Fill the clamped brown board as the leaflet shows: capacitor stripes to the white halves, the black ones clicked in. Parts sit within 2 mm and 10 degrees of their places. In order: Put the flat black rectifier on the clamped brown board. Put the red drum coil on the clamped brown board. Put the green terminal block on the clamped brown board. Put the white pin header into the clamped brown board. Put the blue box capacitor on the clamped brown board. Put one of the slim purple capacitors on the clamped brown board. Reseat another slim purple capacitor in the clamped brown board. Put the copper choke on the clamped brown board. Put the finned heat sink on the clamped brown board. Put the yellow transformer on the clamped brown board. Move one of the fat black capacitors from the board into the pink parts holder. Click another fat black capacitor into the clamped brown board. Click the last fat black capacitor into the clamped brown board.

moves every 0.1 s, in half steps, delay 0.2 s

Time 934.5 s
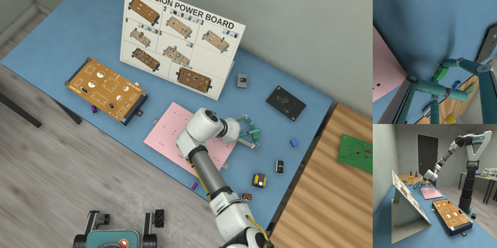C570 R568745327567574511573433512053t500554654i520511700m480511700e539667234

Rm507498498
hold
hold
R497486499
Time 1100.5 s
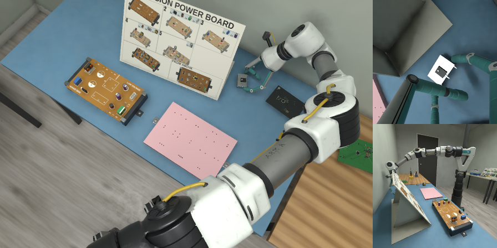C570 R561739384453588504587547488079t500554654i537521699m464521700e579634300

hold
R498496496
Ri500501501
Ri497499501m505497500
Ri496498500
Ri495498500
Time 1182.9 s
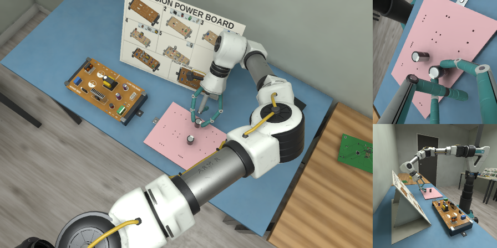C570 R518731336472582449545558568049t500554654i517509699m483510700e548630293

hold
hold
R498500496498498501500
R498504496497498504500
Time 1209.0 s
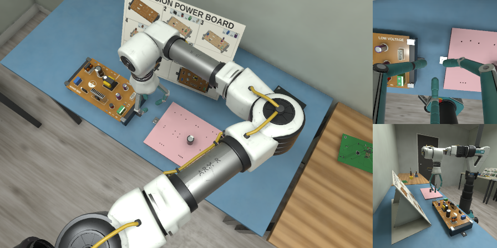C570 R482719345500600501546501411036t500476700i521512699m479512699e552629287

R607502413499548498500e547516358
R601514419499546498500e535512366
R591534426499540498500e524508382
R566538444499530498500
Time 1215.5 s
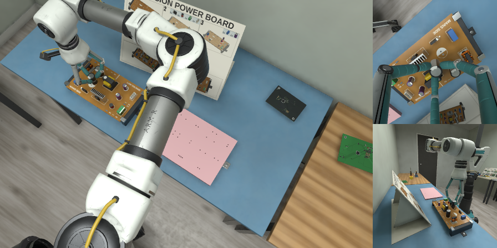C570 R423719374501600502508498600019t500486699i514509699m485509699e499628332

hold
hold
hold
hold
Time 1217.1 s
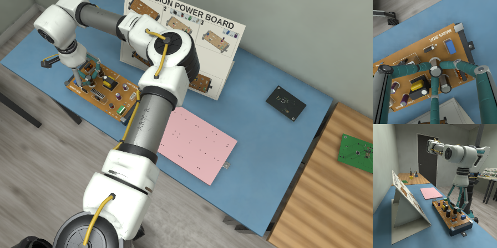C570 R422725375500600503499497600019t500486699i514509699m485508699e498629333

hold
hold
R501504497
hold
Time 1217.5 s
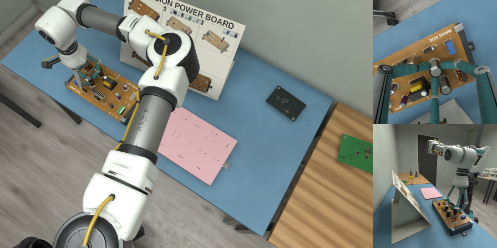C570 R421726375499600503499497600019t500486699i514509699m485509699e498629333

hold
R501508497
R501514497
R500518496
R501520497
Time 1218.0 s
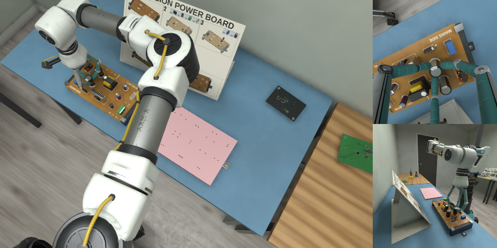C570 R421726375499600503499497600019t500486699i514509699m485509698e498629333

hold
hold
hold
R500504496
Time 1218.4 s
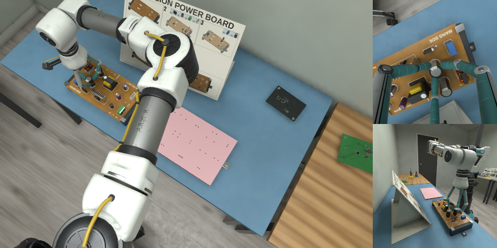C570 R421727375499600504499496600019t500486699i514509699m485509698e498630333

R501500497i482491493m519492493
R501494497
R501490497
hold
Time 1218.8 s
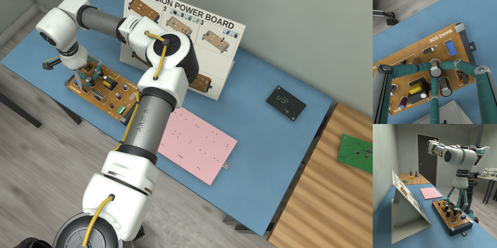C570 R421727375499600503498497600019t500486699i514509699m485509698e498630333

hold
R500494496t500508498i486493495m515494495
R500496496t500503500i495498499m505498499
Rt500499500i501500500m499500500
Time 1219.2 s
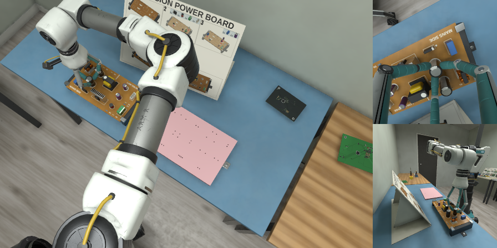C570 R422727375500600503499497600020t500486699i514509699m485509699e498630333

Rt500499500i501501500m499500500
R499498498t500498499i501501499m499501499
Rt500498500i501501500m498501500
Rt500494500i504502500m496503500
Rt500494500m495503500
Rt500495500m497501500
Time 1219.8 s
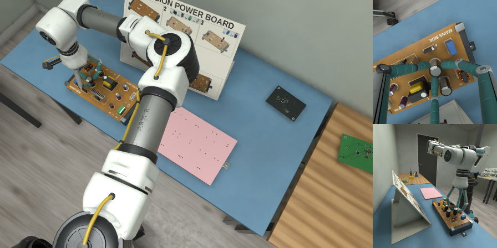C570 R422727375500600503499497600027t500482699i517511699m482511699e498630333

Rm499500501
Rt500498501i501500500
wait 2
R500464496t500499500i501501500m499501500
R497428495t500494500i506504500m494504500
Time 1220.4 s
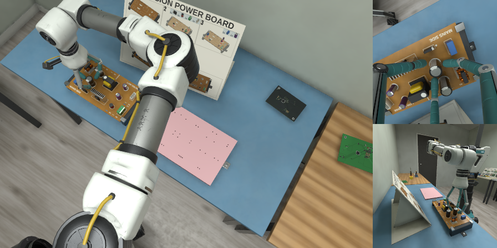C570 R422727375500600503499497600036t500475700i521512700m479512700e498630333

R490394485t500488500i511506500m489506500
R481386469t500484500i514508500m486508500
R470400450t500483500i515509500m485509500
R458418436t500485500i514508500m487508500e492466502
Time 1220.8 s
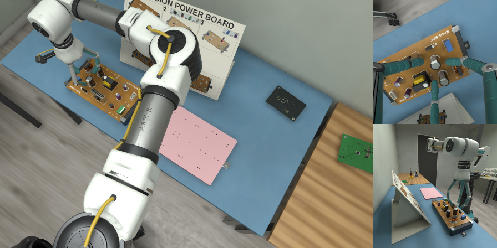C570 R420712373499600504498496600060t500463700i531518700m469518700e500624332

R451432426i509505500e480468505
R453440425
R465458446
R484478470
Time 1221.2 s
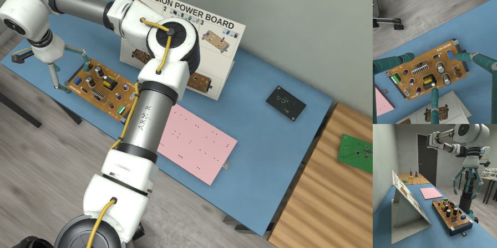C570 R413699362499600504499496600089t500449700i544526700m456525700e498618332

hold
hold
hold
hold
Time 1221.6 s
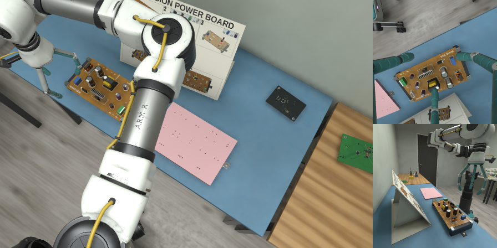C570 R411697358500600503499497600090t500449700i544526700m456525700e497617333

hold
hold
hold
hold
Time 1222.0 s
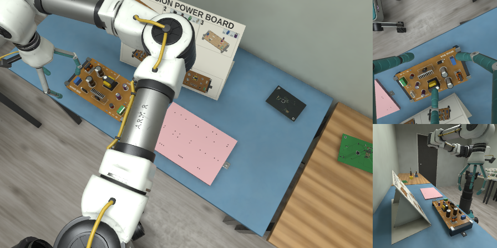C570 R411697358500600503498497600090t500449700i544526700m456525700e497617333

hold
hold
hold
hold
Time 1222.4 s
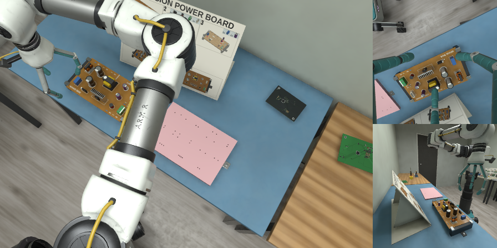C570 R411697358500600503498497600090t500449700i544526700m456525700e497617333

done
